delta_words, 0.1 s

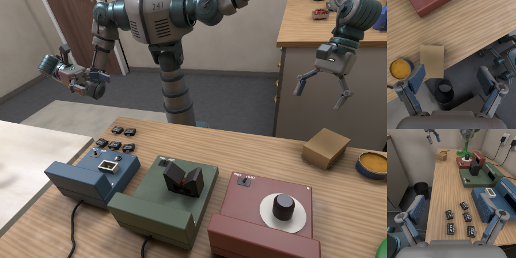R -361 325 678, 87 22 -44, -43 -12 -90, 96. L 275 369 510, -37 89 -27, -61 -1 79, 96. Camera 515, -8 63 77, 99 13 0

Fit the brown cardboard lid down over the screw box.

done
